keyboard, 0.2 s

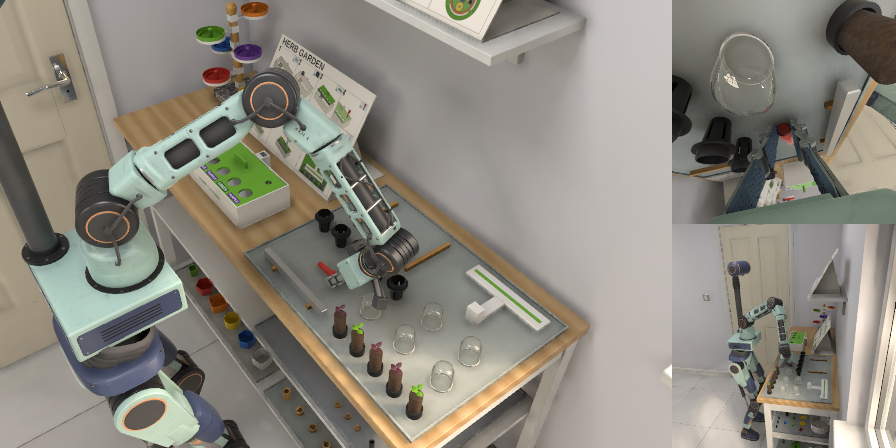R 5 1028 963, -36 79 50, -80 1 -59, 23. Base. Camera 1058, 0 67 74, 100 0 0

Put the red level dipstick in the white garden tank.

> a1 r24 w2 k2 l2 x6
